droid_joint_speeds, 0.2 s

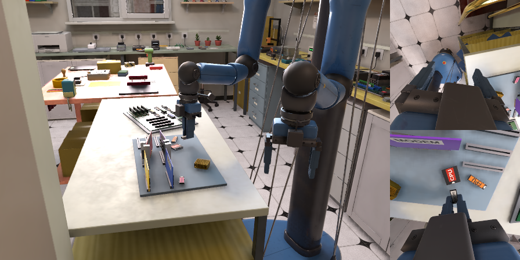R joints -20 2 97 0 -98 12, 434 -84 54, 2 1 -100, 15 -99 -1, 14. L joints 29 -6 118 0 -111 25, 354 365 114, 1 1 -100, 81 -59 1, 94. Torso joints 805. Base. Camera 827 879 477, -37 -85 -37, -92 40 0

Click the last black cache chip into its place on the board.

[0.43, -0.22, 0.28, 0.00, -0.05, 0.22, 1.00, 0.01, 0.00, 0.00, 0.00, 0.00, -0.01, 0.00, 0.000, 0.000, 0.000, 0.00]
